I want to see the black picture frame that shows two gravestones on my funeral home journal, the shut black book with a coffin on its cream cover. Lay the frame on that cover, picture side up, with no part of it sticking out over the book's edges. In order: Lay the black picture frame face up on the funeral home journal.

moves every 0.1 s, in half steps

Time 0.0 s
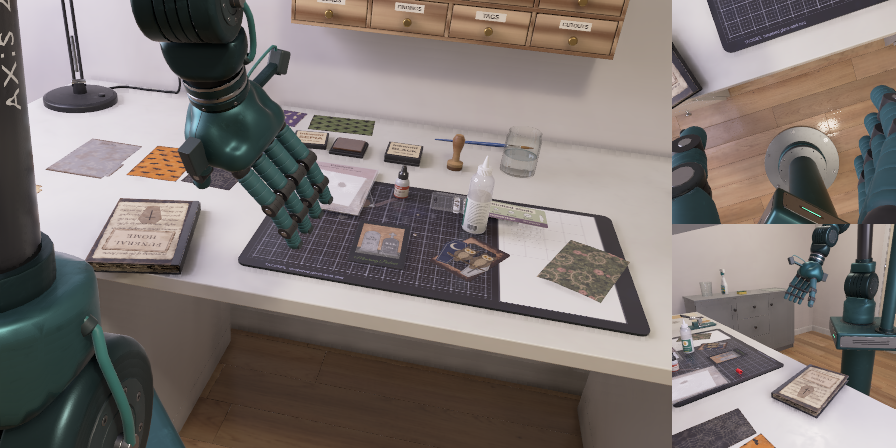C530 R483583409518592535588502452126t500424645i535574647m512574647r488574647l465574647

Rt500501500r500499500l500501500
Rt500495497r500497500l500514493
Rt500503501l500516492
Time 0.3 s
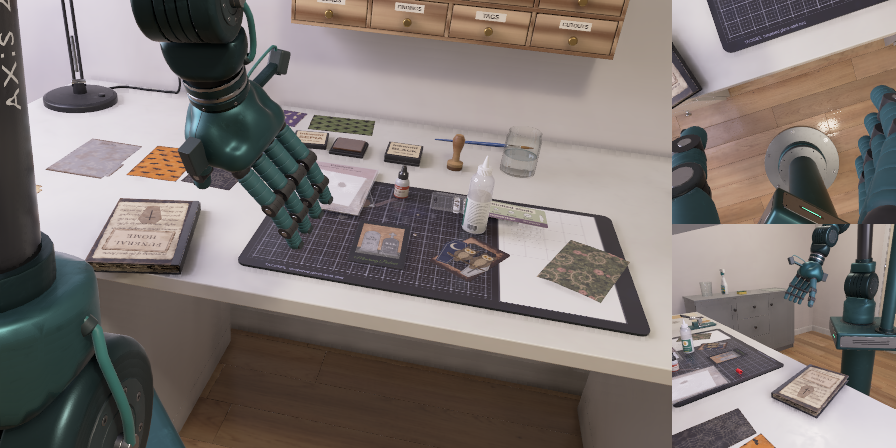C530 R483583409518592535588502452126t500425644i535574647m512574647r488572647l465576646

Rt500504501r500496500l500516491
Rt500506502r500495500l500515490
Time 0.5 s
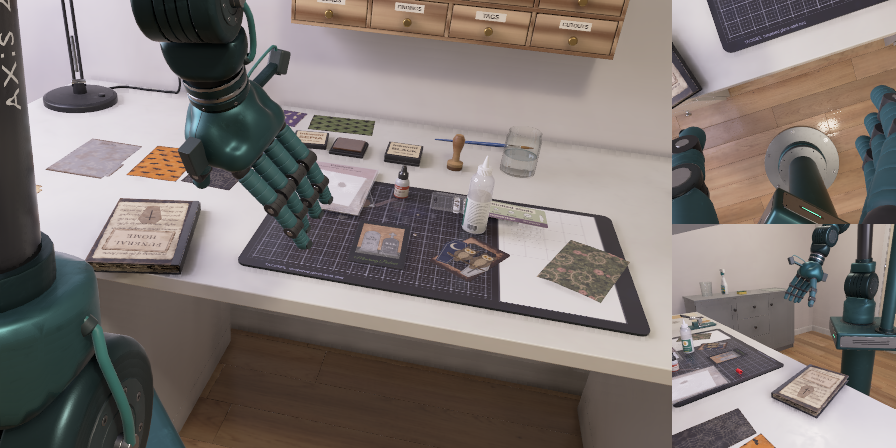C530 R483583409518592535588502452126t500424644i535574647m512574647r488571647l465586641

Rt500506502r500495501l500515489
Rt500506502r500494501l500512491
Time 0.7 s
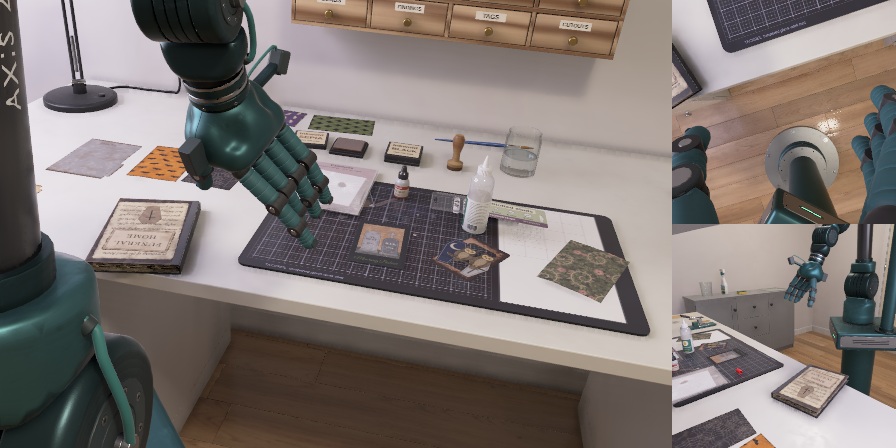C530 R483583409518592536588502452124t500428645i535574647m512574647r488567647l465596634

Rt500505501r500494500l500507494
Rt500504501r500495500
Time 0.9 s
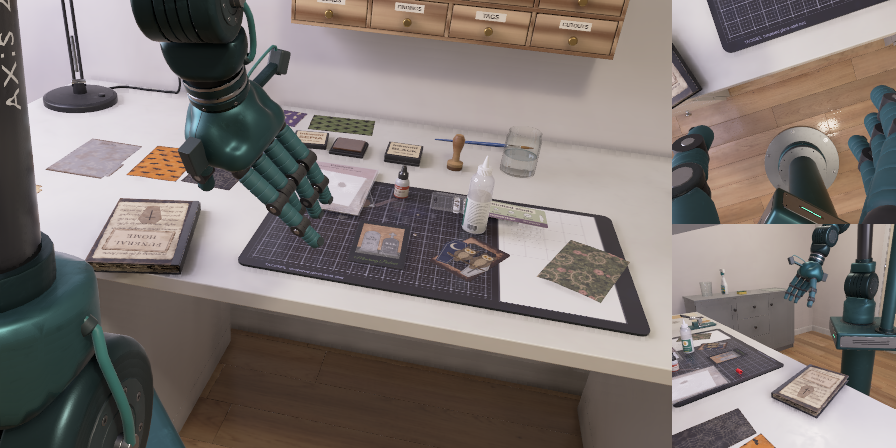C530 R483583409518592536588502452121t500430646i535574647m512574647r488564648l465602630

Rt500504501r500495500l500501499
Rt500504501r500495500
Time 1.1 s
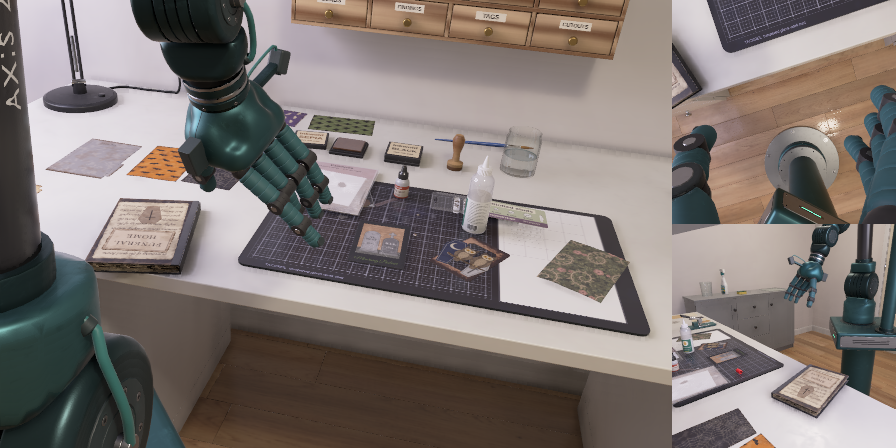C530 R483583409518592536588502452117t500432646i535574647m512574647r488561648l465603629

Rr500495500
Rt500504500r500495499
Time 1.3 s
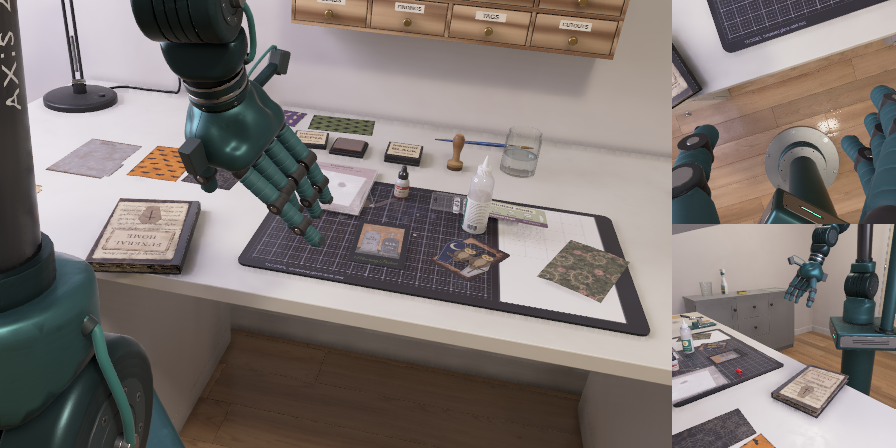C530 R483583409518592536588502452113t500435647i535574647m512574647r488557648l465604628

Rt500504500r500495499
R510500513500498500500t500505500r500497499
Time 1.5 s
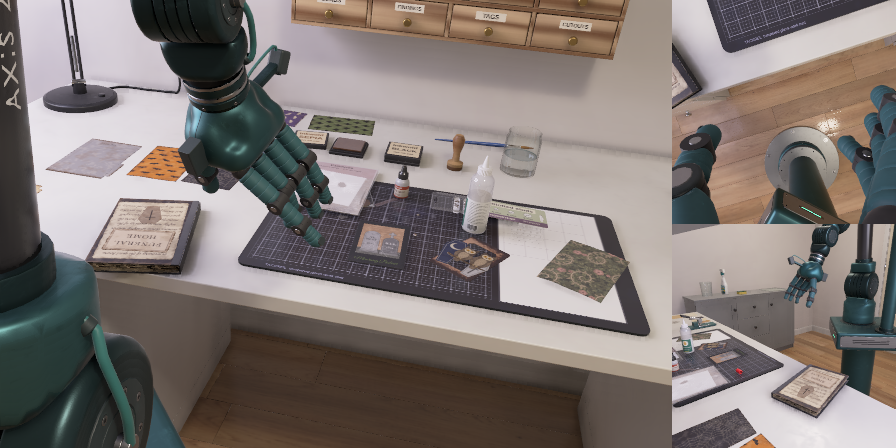C530 R483583409518592536588502452109t500437647i535574647m512574647r488554647l465604628

R526502535497496500500t500506500
R542506556496492499500t500506500
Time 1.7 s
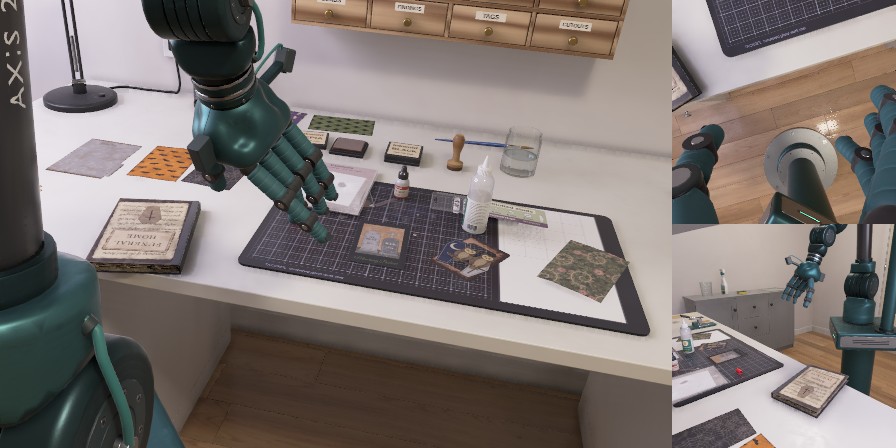C530 R484583411517592536588501453106t500439647i535574647m512574647r488553647l465604628

R554510572496490499500t500506500
R562514581496488499500t500507500
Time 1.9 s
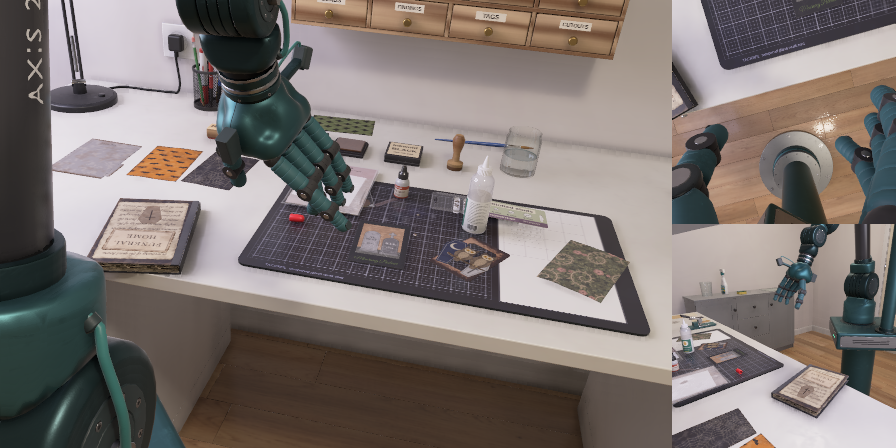C530 R491584420516593534590500457102t500443648i535574647m512574647r488553647l465604628

R565518584497488500500t500507500
R565524584496488499500t500507499
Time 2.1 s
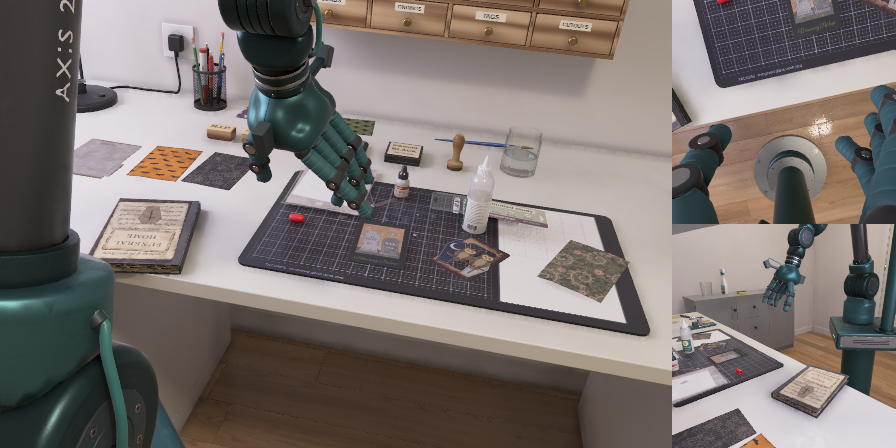C530 R496585426515593533592499460100t500445648i535574647m512574647r488553647l465604628

R564530583496488499500t500506499
R562534578496488499500t500506499
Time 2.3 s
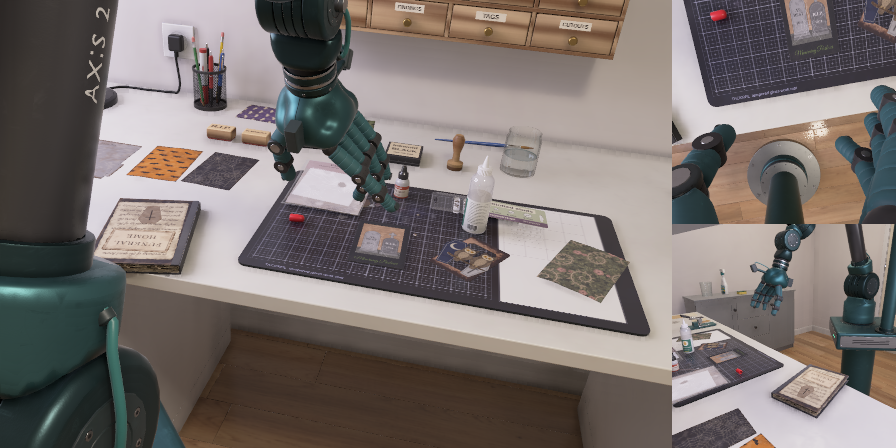C530 R504589437513594532594498465095t500450647i535574647m512574647r488553647l465604628

R562538578498488499500t500506499
R557544575498488499500t500507498
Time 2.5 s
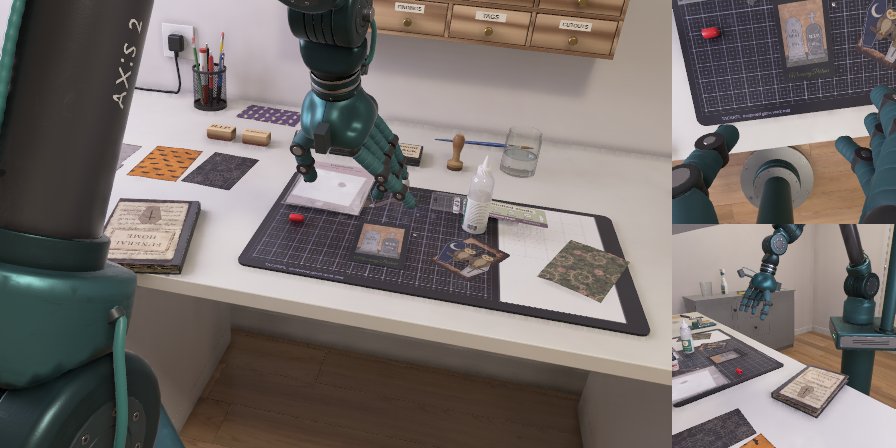C530 R511593446512594531595498470092t500452647i535574647m512574647r488553647l465604628

R555550575496488499500t500506498
R553558574496488499500t500506498
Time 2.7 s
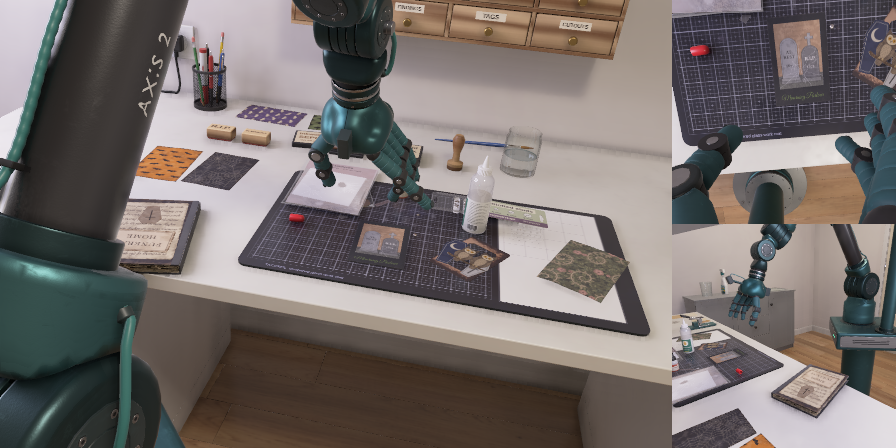C530 R517598454511595530597497474089t500456646i535574647m512574647r488553647l465604628

R548564567496488499500t500505498
R542568556498490499500
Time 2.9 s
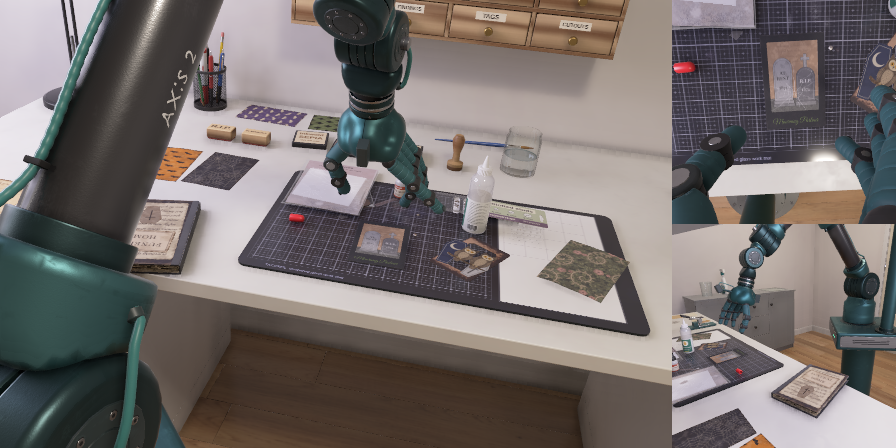C530 R521603459510595529597497477087t500458645i535574647m512574647r488553647l465604628

R529564546
R518554531501498498500
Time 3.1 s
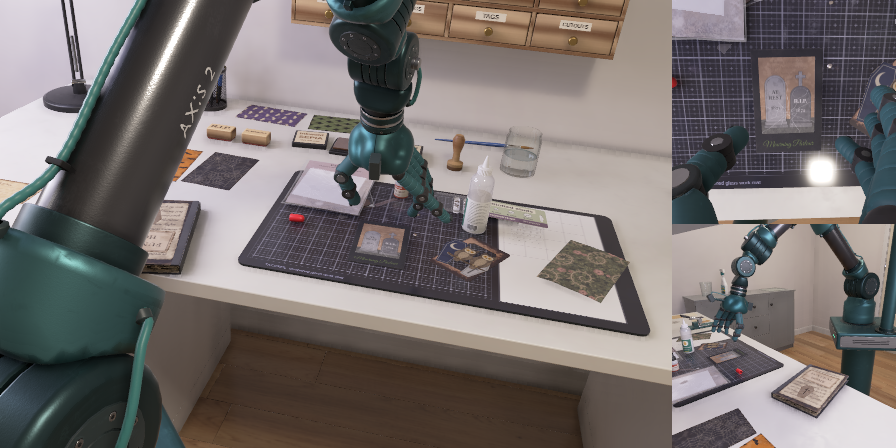C530 R525610465509596528598496481084t500461644i535574647m512574647r488553647l465604628

R509540518
R504524508
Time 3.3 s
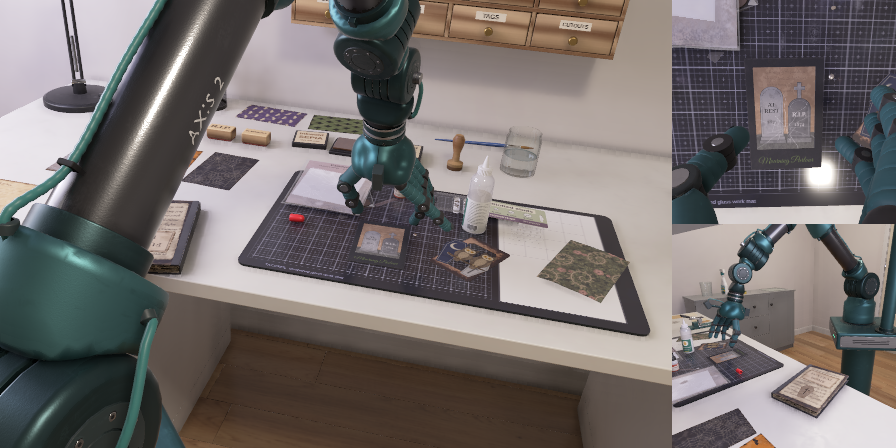C530 R527616468509596528598496481084t500461644i535574647m512574647r488553647l465604628

Rt500499500
hold
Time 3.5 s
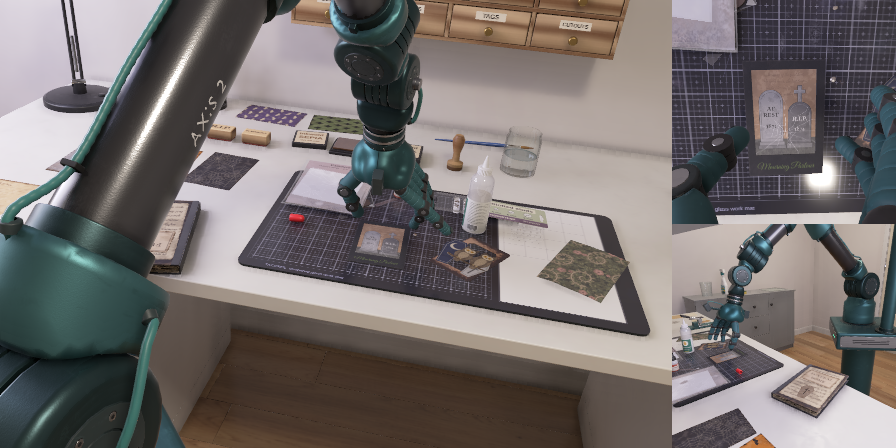C530 R527618469509595528598496481084t500461644i535574647m512574647r488553647l465604628

hold
R499502502
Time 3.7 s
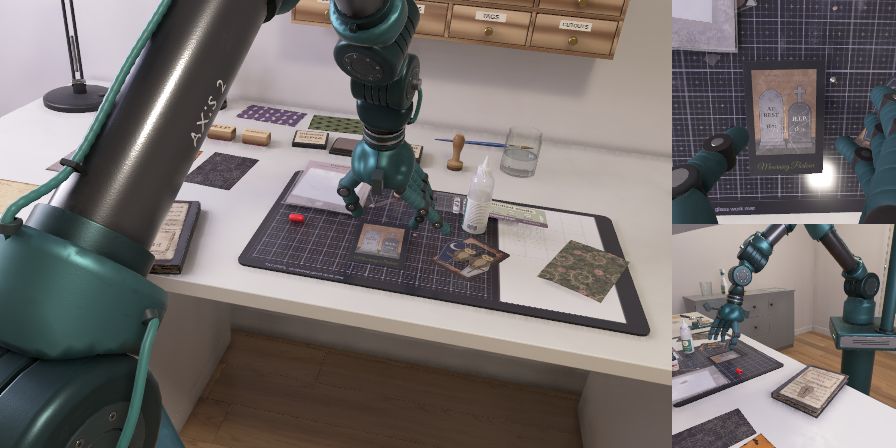C530 R527618469510595528598496481084t500461644i535574647m512574647r488553647l465604628

R498516506
R496530507499500502500
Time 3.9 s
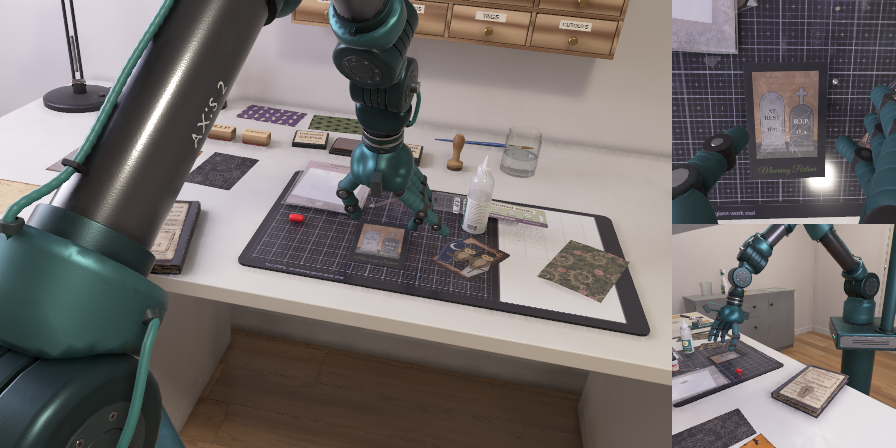C530 R527620469509595528598496481084t500461644i535574647m512574647r488553647l465604628

R498534506
R499530504
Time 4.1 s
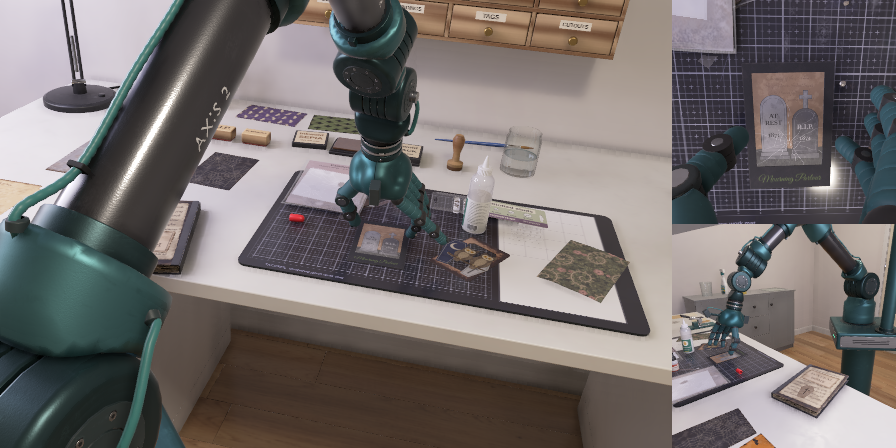C530 R526624470509596528598496481084t500461644i535574647m512574647r488553647l465604628

R499524502
R499518502
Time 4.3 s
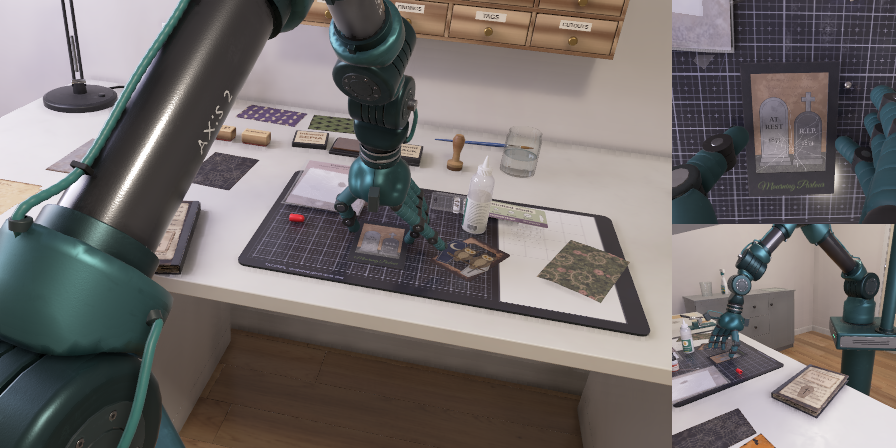C530 R526626470509596528598496481084t500461644i535574647m512574647r488553647l465604628

R500514500
R500514500
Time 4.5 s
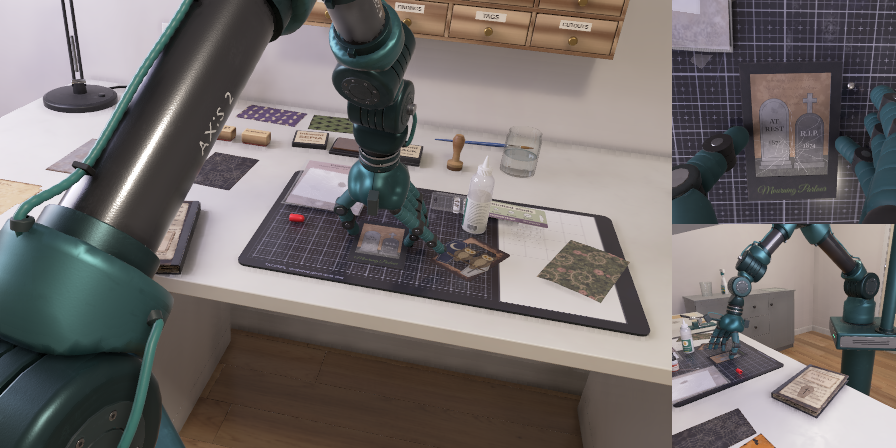C530 R526627470509596528598496481084t500461644i535574647m512574647r488553647l465604628

hold
hold
Rt500502500
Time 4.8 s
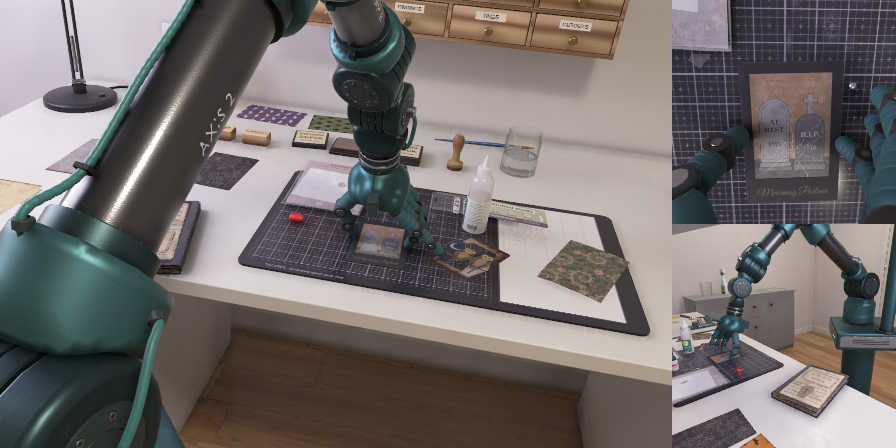C530 R526628470509596528598497481084t500461644i535574647m512574647r488553647l465604628

Rt500505499
Rt500508498
R500504500t500510497
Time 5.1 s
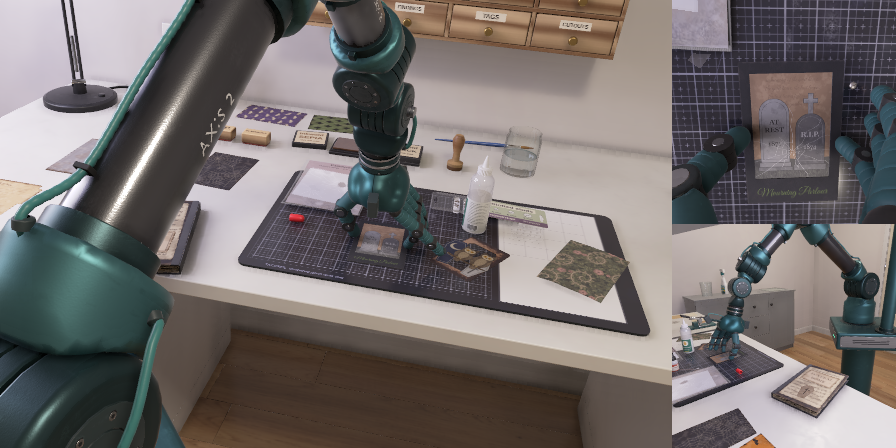C530 R526628470509596528598497481082t500463643i535574647m512574647r488553646l465604628

R500506500t500507498
Rt500499500
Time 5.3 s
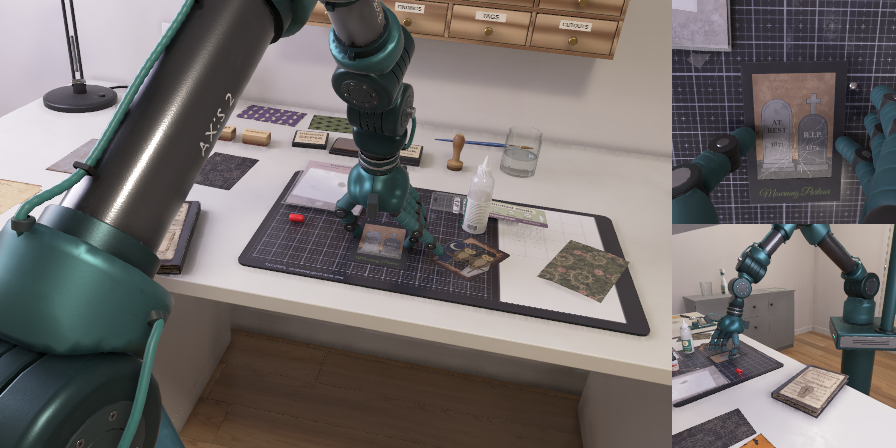C530 R526628470509596528598496481078t500467642i535574647m512574647r488553646l465604628

Rt500495501r500500501
Rt500492502r500499502
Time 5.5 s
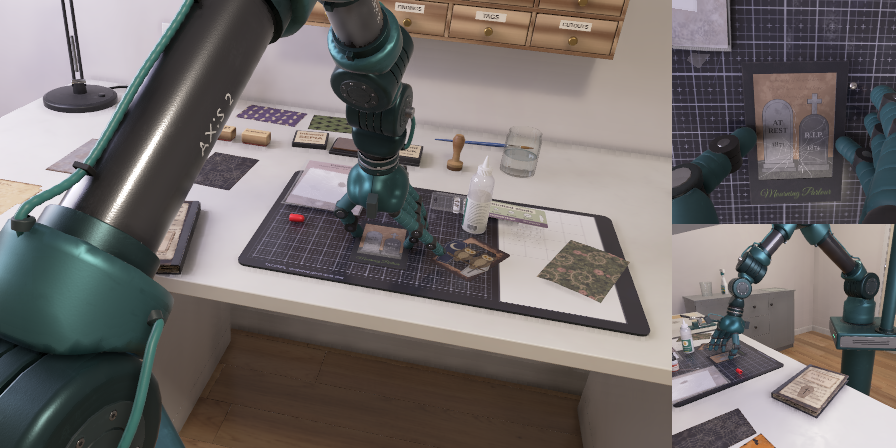C530 R526628470510596528598496481078t500467642i535574647m512574647r488553646l465604628

Rt500491503
Rt500499503r500491501
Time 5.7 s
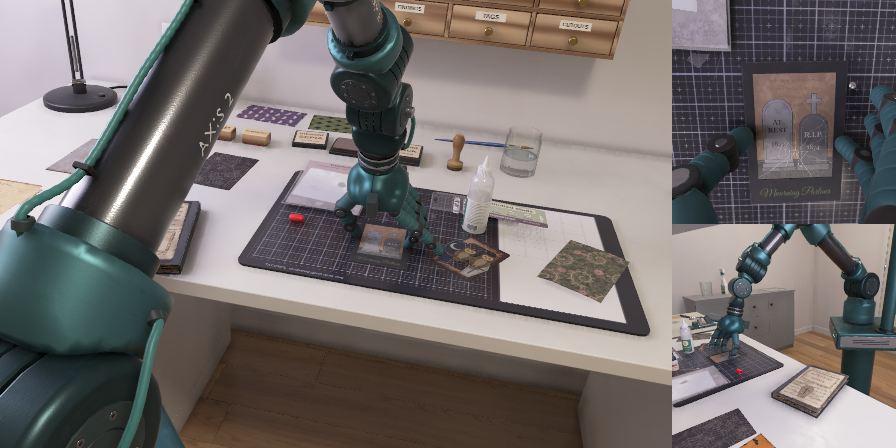C530 R526628470510596528598496481081t500464643i535574647m512574647r488552647l465604628

Rt500506502r500483500
Rt500512501
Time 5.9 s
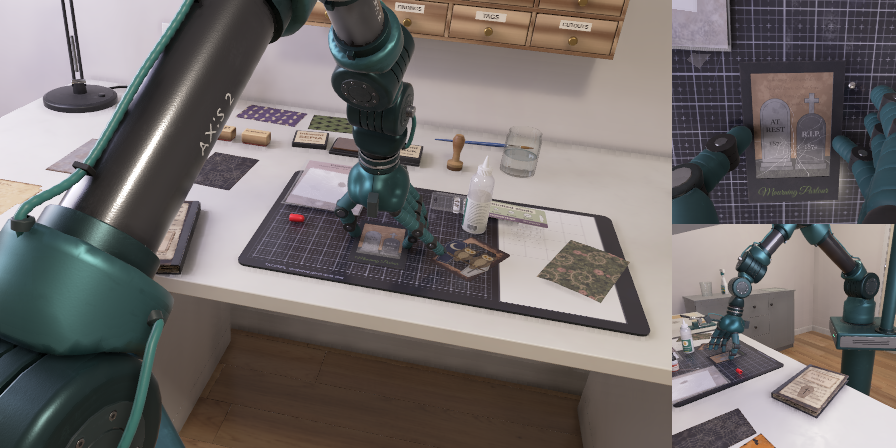C530 R526628470509596528598496481079t500464644i535574647m512574647r488548647l465604628

Rt500517499
Rt500522496
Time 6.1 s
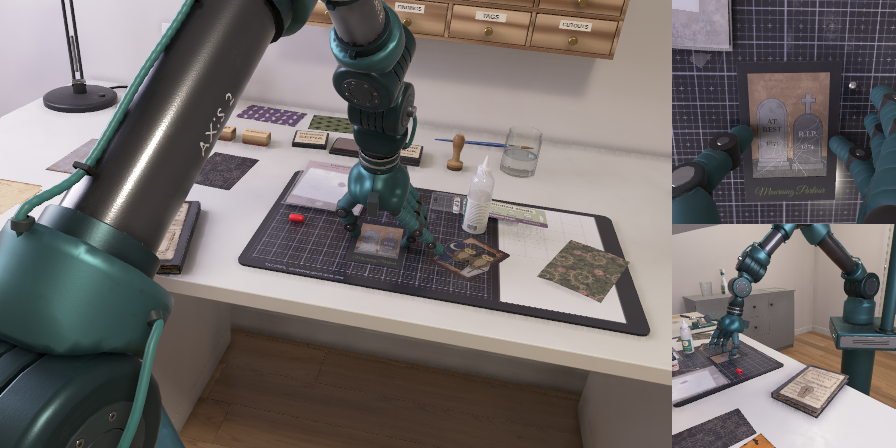C530 R526628470508596528598497481078t500465645i535574647m512574647r488548647l465604628

Rt500523495
Rt500521495
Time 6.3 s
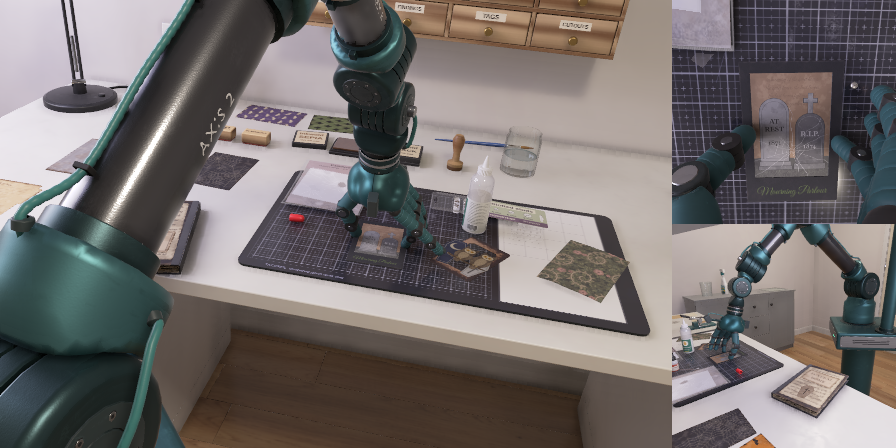C530 R526628470508596528598497481076t500467646i535574647m512574647r488550647l465604628

Rt500518495
Rt500514495
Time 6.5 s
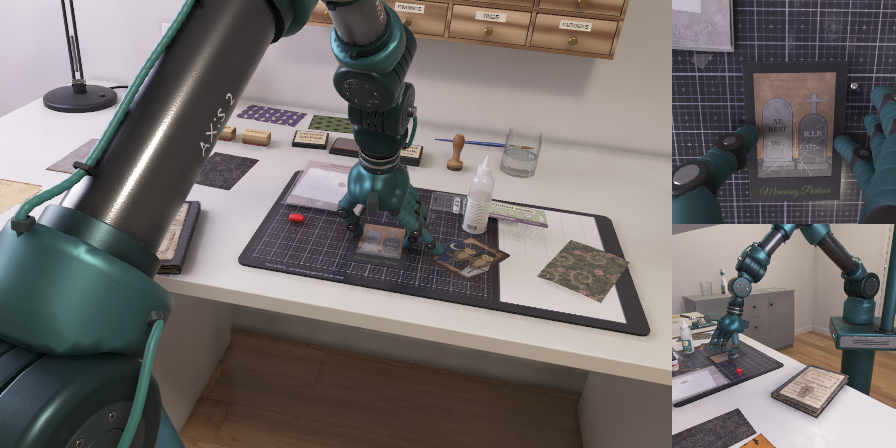C530 R526628470508596528598497481075t500469645i535574647m512574647r488552647l465604628

Rt500511495
Rt500507495
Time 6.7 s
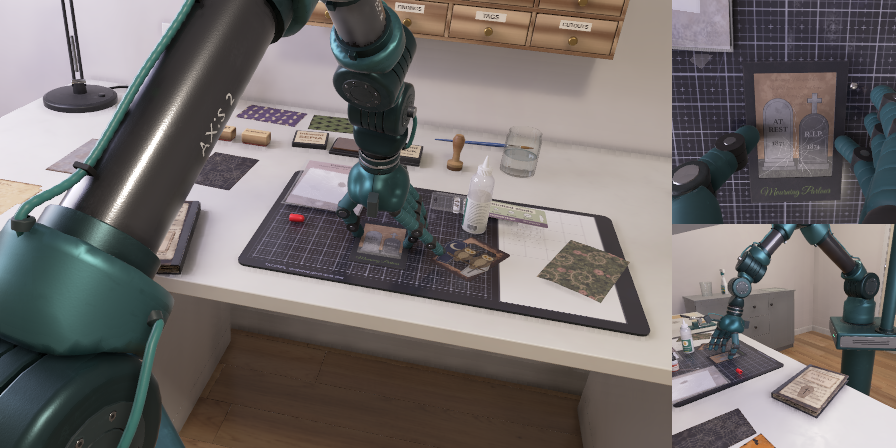C530 R526628470508596528598497481075t500469645i535574647m512574647r488552647l465604628

Rt500505495
hold
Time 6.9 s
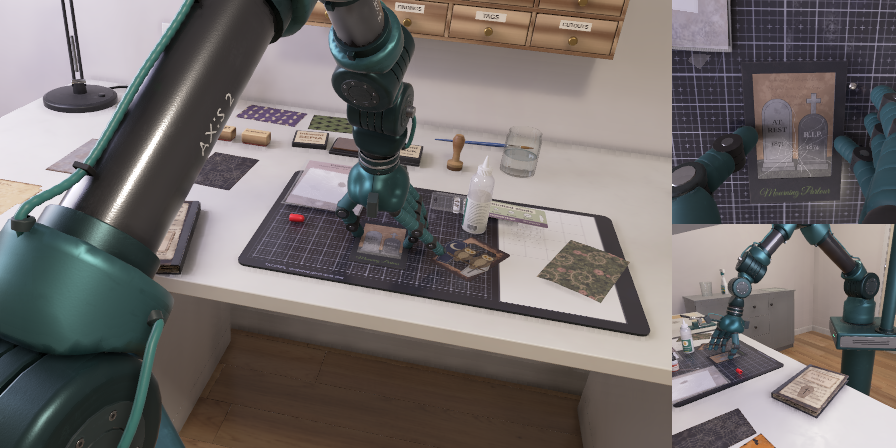C530 R526628470509596528598496481076t500468643i535574647m512574647r488552647l465604628

hold
R500502500t500507498
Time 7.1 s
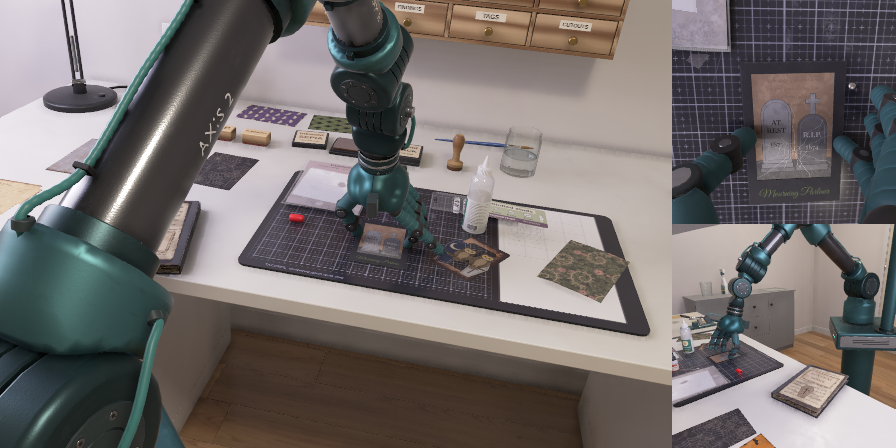C530 R526628470510596528598495481077t500467642i535574647m512574647r488551647l465604628

R500498500t500508499
R500492500t500510501
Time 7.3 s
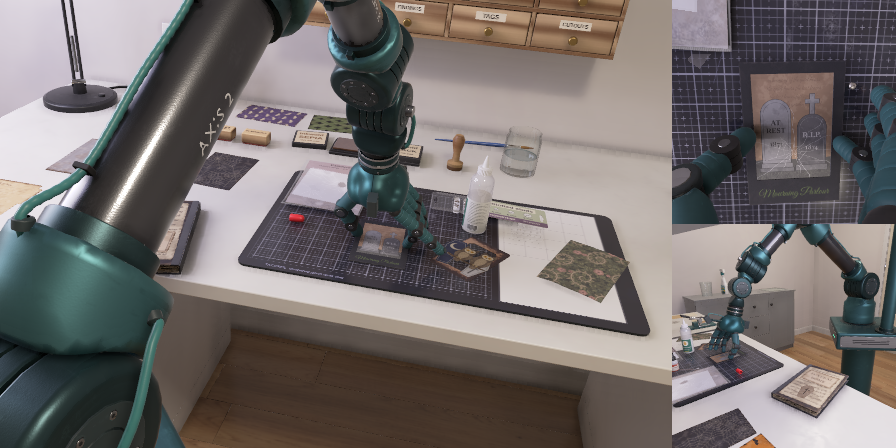C530 R526628470509596528598496481077t500467642i535574647m512574647r488550647l465604628

R500488500t500511502
R500482500t500512503
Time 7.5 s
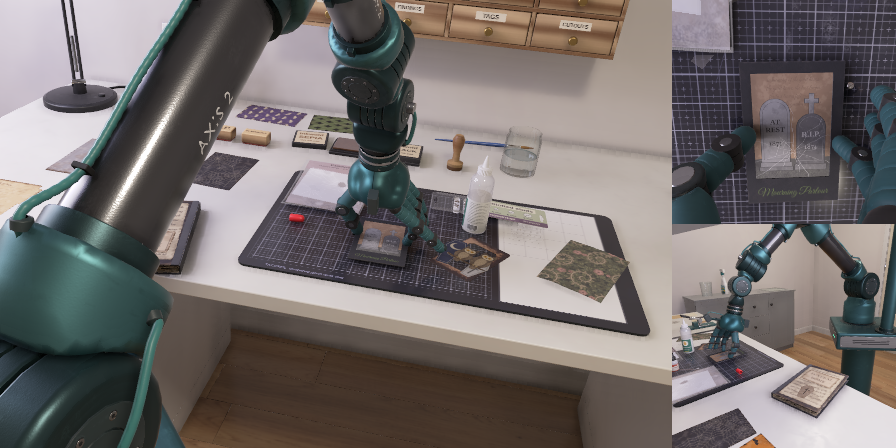C530 R526626470509596528598496481077t500467645i535574647m512574647r488550647l465604628

R500476500t500514501
R497468500t500515499
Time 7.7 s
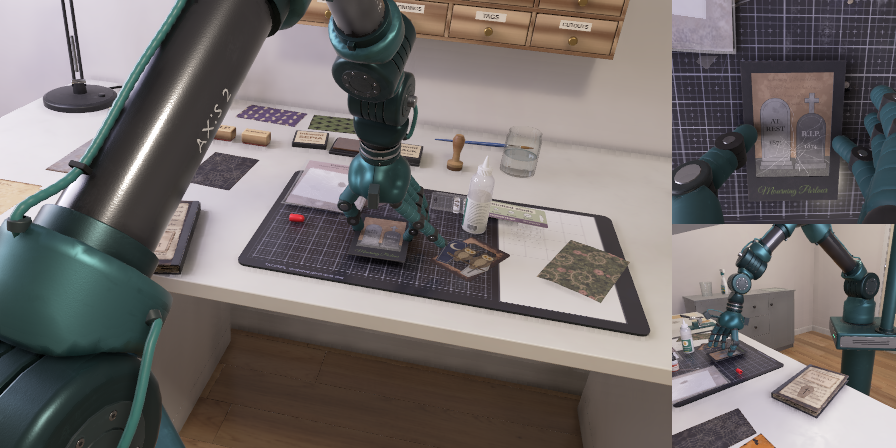C530 R526624470509596528598496481076t500468647i535574647m512574647r488550647l465604628

R493466499t500515496
R494478500t500510496
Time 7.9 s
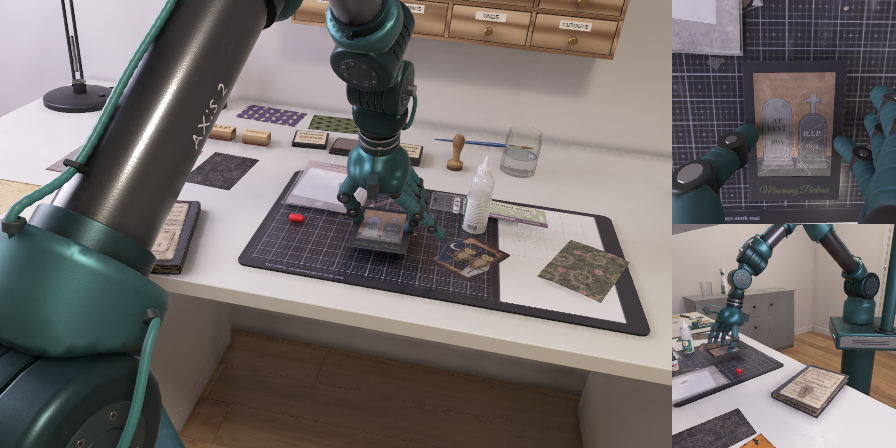C530 R525620470509596528598496481075t500469647i535574647m512574647r488552647l465604628

hold
R500498500
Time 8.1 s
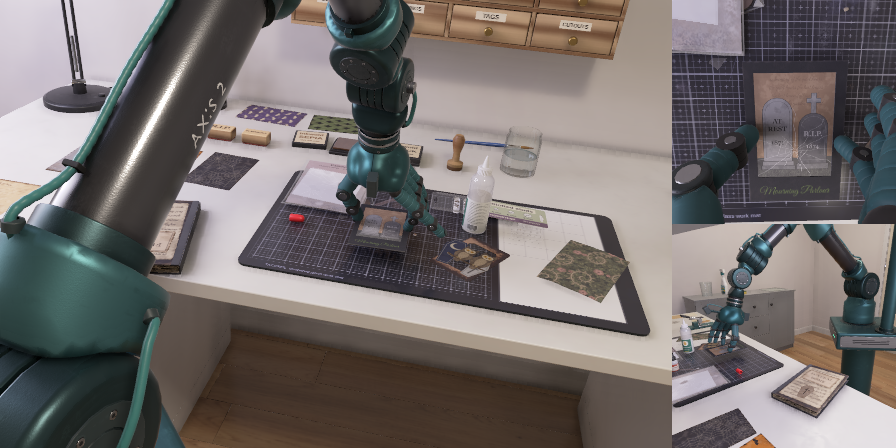C530 R525620470509596528598496481075t500469646i535574647m512574647r488552647l465604628

hold
hold
hold
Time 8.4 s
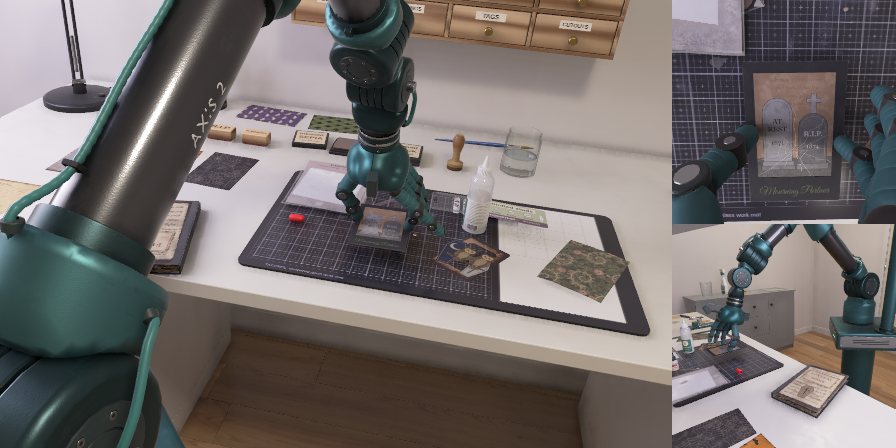C530 R525620470509596528598496481076t500469646i535574647m512574647r488552647l465604628

R477492499500498500500
R450482497500496500500
